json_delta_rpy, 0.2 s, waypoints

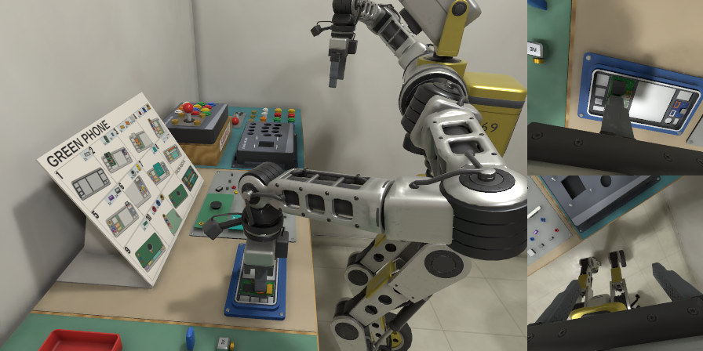R 298 -166 272, 0 0 -100, 0 -100 0, 110. L 286 468 25, 0 1 -100, 29 -96 -1, 0. Base. Camera 118 894 496, 32 -82 -47, -93 -37 2

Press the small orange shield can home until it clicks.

{"right": {"position": {"x": 0.7, "y": 0.7, "z": -0.3}, "rotation": {"roll": -0.1, "pitch": 0.1, "yaw": 0.0}}, "left": {"position": {"x": -0.9, "y": -0.2, "z": -11.1}, "rotation": {"roll": -0.2, "pitch": 0.2, "yaw": 0.0}}, "base": {"forward": 0.2, "left": 0.0, "turn_left": 0.0}}
